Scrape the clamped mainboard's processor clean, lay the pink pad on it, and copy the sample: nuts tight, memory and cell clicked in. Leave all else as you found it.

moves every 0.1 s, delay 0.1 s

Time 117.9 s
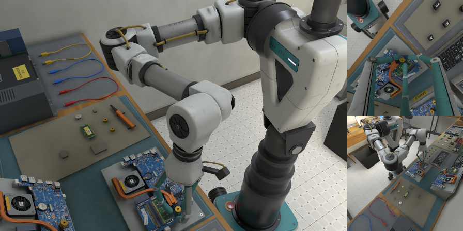C543 R501666337491599491430487429022t500480700i514508699m486508700e465602423

R494499498499540501500e500493495
R493499500499533501500e498483497
R494498500500521502500e498483498
R494498500500511502500e498488501
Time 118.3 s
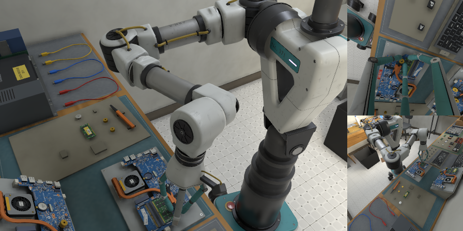C543 R501666337488599495406487468020t500483700i514508699m486508700e465602420

Re499496502
R495499503t500513495
Rt500512496
R496499502t500510496i502501501m498501500
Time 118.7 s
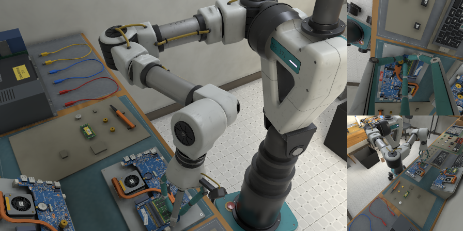C543 R501665336487599496405486474018t500487699i514508699m486508700e465599419

R498496499t500509496i502501500
R498493497501499501500t500508497
R493487506502492500500t500507498
R485483520503483500500t500501499
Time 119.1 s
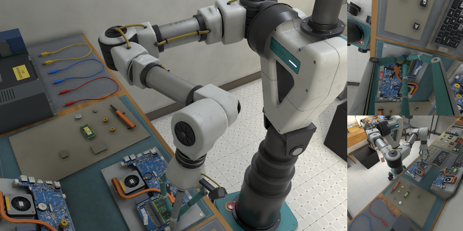C543 R500664336486599496405486473016t500493696i516509699m484509700e465599418

R476485539504472499500t500490503
R467490552505463499500t500489503
R461496561506457499500t500491503
R459498564506455499500
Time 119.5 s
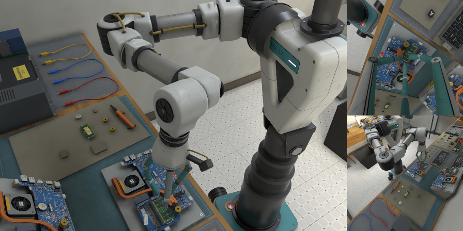C543 R492660348489599497418489444023t500484699i516509699m484509700e463595431

R459499565506454498500
R459499564506453498500e509491580
R459499564505453498500
R459499564505453498500
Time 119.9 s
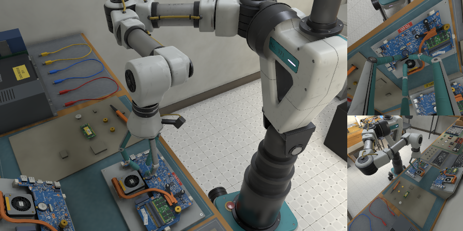C543 R478660370492600497457494410024t500482700i516509699m484509700e463593457

R459498564504453498500
R459498564504453498500
R459498564503453498500
R459499564503453498500e529495554
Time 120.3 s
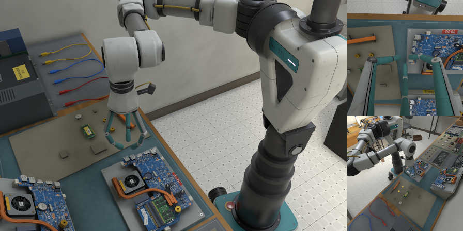C543 R464660391496600498509499400024t500482700i516509699m484509700e470591481

R461502561503455498500e528496547
R464505556502459498500e525498538
R475512540502470499500
R485516524501481500500
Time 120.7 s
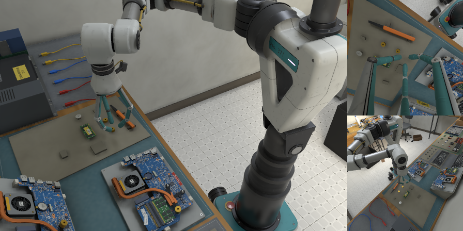C543 R451662411500600499555499416024t500482700i516509699m484509700e479590497

R494513510
R499507503
hold
hold
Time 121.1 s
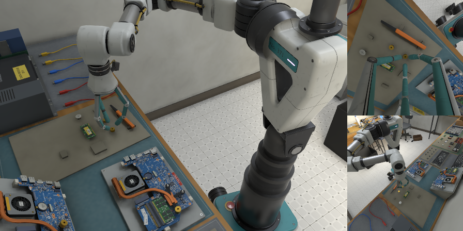C543 R448666415500600500564500423024t500482700i516509699m484509700e482592501

R501500499
hold
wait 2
R501507500
R502515500
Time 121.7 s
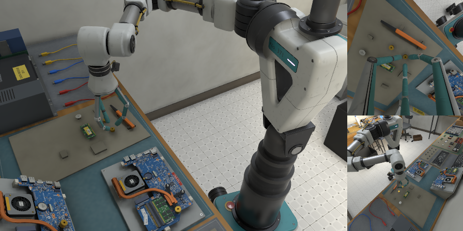C543 R448666415499600500564500423024t500482700i516509699m484509700e481592501

R502518500
R501515500
R501509499500500500500
hold
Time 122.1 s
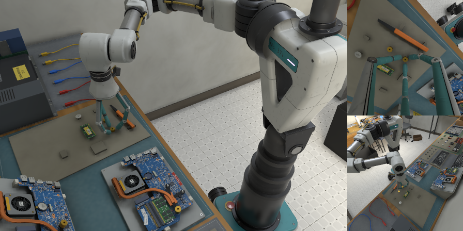C543 R449671416500600500564500423024t500482700i516509699m484509700e482594501

hold
hold
Rt500503500i498499500m503499500
Rt500505500i496498500m505497500
Rt500505500
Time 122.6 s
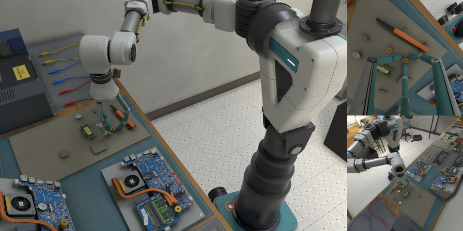C543 R449672415500600500564500423023t500482700i516509699m484509700e482595501

Rt500505500i496498500m505497500
Rt500505500i496498500m505497500
Rt500505500m505497500
Rt500500499i501500500m506497499
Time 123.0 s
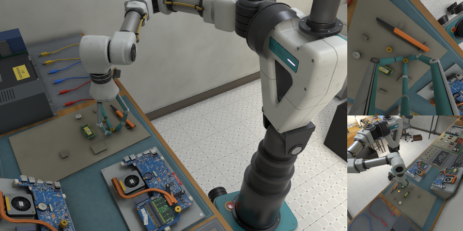C543 R448672415500600500564500423014t500488700i512508700m487507700e482595501

Rt500502500i499498500m503498499
Rt500506498i493495498m508496497
Rt500511496i487492495m511493495
R502498500t500513495i484490493m515491494
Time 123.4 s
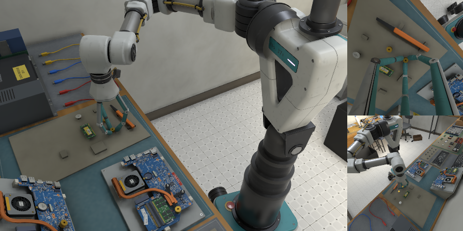C543 R448672415500600500564500423012t500489700i512507700m489506700e482595501

R501489499m514492494
R502478498500498500500i486490494
R506467492500491500500
R513463484500481500500
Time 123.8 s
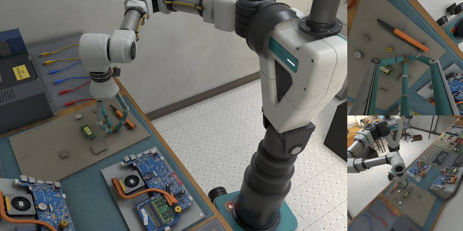C543 R449670415500600500564500423010t500491699i511508700m490505699e482594501

R524470471501464500500e487486482
R534480459501450500500e482490474
R541490451501439500500e479495468
R543496448500435500500t500510497m514494495e478499463
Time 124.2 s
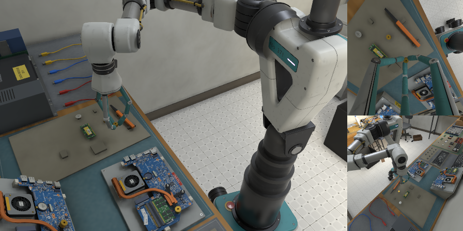C543 R455660408500600500586500449010t500491699i511508700m490505699e478589496

R544498447500433500500
R544498446500432499500
R544498446500432499500
R544498446500432499500
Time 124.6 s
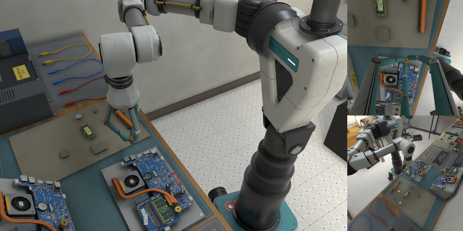C543 R469659391499600500598500521010t500491699i511507700m491506699e470589481

R544498447500432500500e483500444
R544498447499433500500e486499443
R543498448499435500500e490499440
R540499451499439499500e493500444
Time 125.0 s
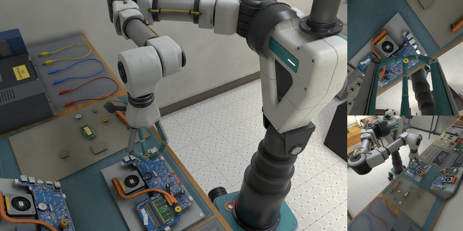C543 R483659373500600501555500584010t500491699i511507700m491506699e464589462

R533500461500451500500e496502455
R524502473500465500500e498503469
R514501485500479500500i484490493
R507501493
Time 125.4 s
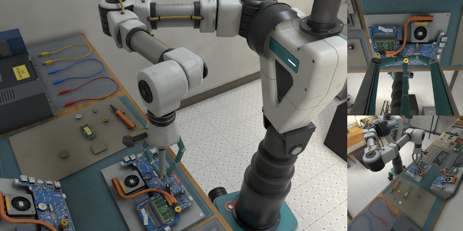C543 R494659359500600501498499600010t500491699i511507700m491506699e462589444

R503500497499496500500
hold
hold
hold
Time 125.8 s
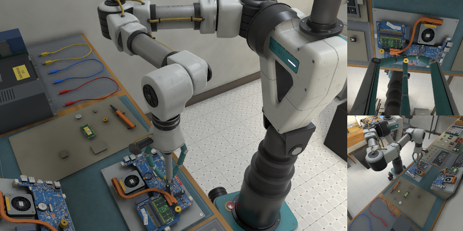C543 R495660358500600500489500599010t500491699i511507700m491506699e462590442

hold
R502503499500491500500
R502508499500482500500
R503512499500475500500
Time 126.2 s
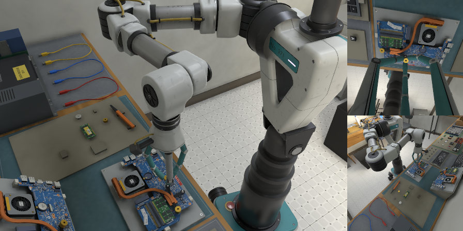C543 R496660358500600500484500599010t500491699i511507700m491506699e462590442

R502513498500474500500
R502512499500481500500
R502509499500494500500
R501506499500521500500
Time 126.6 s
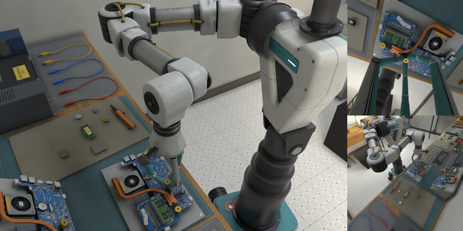C543 R496664357500600500460500591010t500491699i511507700m491506699e462593442

R501502499500548500500t501510496m513494495
R500500499500567500500
R500500499501575500500
R500500499501578500500t501510497i483492493m512493496
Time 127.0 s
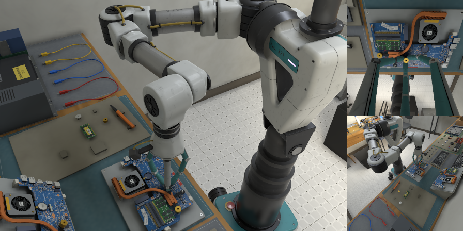C543 R496666357500600500510500600010t500491699i512506700m491506699e462595442

R500500499500578500500e501503501
R500499499500579500500
R500499500500579500500
R500500500500579500500
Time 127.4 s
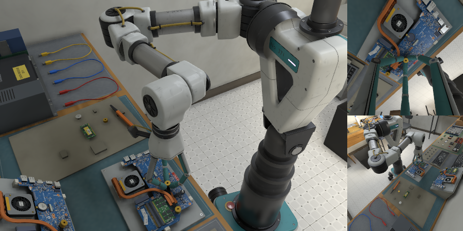C543 R495666357500600500577500564010t500490699i512507699m491506700e462596442

R500500500500579500500t501511496i483492493m511494495
R500500501500579500500
R501500501500579500500
R501499501500579500500
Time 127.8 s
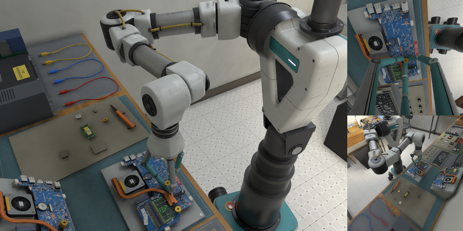C543 R495666357500600500595500469010t500491699i511507699m491506699e462598443

R502499501500579500500e501506502
R502499500500579500500
R502499500500579500500
R502499500500579500500
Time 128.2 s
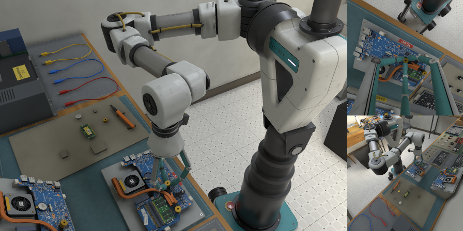C543 R495666358500600500536500407010t500491699i511507699m490506699e463600443

R502499500500579500500
R503499500500579500500e501506501
R503499499500579500500
R503499499500579500500
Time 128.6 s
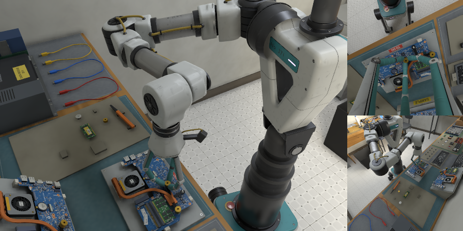C543 R495666358500600500450500414010t500491699i511507699m490506700e463603443

R502499499500579500500
R502499498500579500500
R502499498500579500500
R502499498500579500500
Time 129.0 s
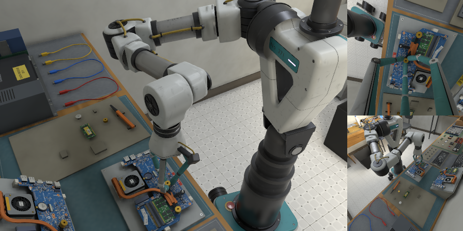C543 R496666358500600500401500485010t500491699i511508699m490506700e463605442

R502499498500575500500e501507501
R502499499500554500500
R501499499500530500500
hold
